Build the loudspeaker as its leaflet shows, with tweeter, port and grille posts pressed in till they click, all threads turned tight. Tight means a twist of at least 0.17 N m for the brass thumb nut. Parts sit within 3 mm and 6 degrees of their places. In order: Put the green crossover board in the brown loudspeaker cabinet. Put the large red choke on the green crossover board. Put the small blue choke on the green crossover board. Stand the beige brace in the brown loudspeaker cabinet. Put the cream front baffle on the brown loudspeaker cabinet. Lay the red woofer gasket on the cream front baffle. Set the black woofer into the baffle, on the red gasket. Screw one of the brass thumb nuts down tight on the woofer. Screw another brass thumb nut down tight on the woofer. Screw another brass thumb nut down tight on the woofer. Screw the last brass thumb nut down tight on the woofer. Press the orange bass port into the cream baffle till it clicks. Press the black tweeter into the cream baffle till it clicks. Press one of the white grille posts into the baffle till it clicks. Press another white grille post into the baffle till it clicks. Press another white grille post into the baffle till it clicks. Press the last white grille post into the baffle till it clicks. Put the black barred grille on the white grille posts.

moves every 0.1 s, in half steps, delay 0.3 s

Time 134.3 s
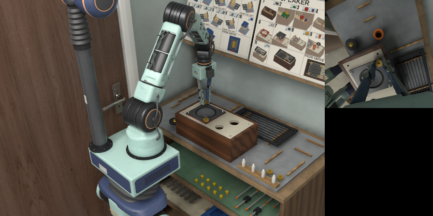C531 R529738662500600500596500530023e504615597

R500500500500612500500
R498500499500610500500
R498500499500608500500
R498498499500612500500
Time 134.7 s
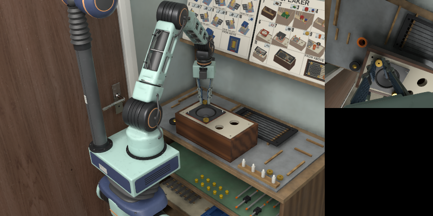C531 R530738662500600500591500458023e498615600

R498500499499612502500
R500498500499612502500
R500498500500612500500
R498498499500610500500
